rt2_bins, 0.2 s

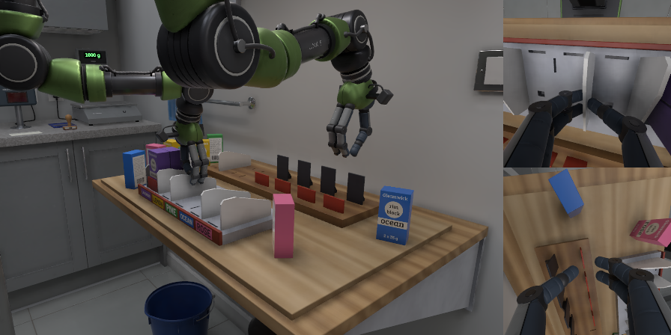R 566 -150 181, -14 1 -99, -99 5 14, 23, tips 0 -21 145, 12 20 147, -12 20 147. L 365 158 82, 0 -20 -98, 2 98 -20, 2, tips 0 9 144, 12 -11 146, -12 -10 147. Base. Camera -72 -621 338, 60 76 -25, 78 -62 0

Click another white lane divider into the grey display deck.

0 128 128 128 128 128 128 208 128 128 128 128 128 128 128 128 128 128 128 144 128 128 128 241 128 131 128 128 125 128 128 126 128 128 128 128
